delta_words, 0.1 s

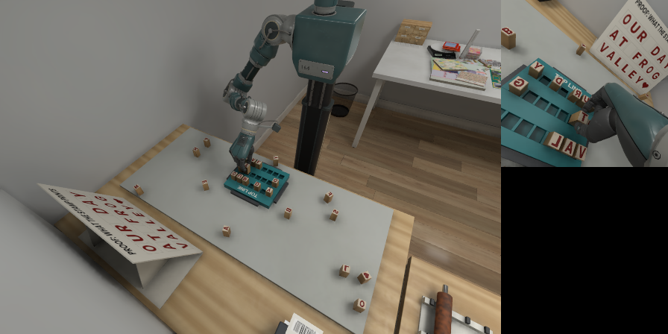R -46 678 620, 1 100 1, -54 2 -84, 8, tips 15 29 124, 16 59 126, 7 45 62, -10 42 56, -22 42 51. Base. Camera 1572, -3 74 67, 100 4 0

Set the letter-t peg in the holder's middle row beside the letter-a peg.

R right 1 down 5 close 8t502512497i502488496m500500500r500500500l501499501 B500500500
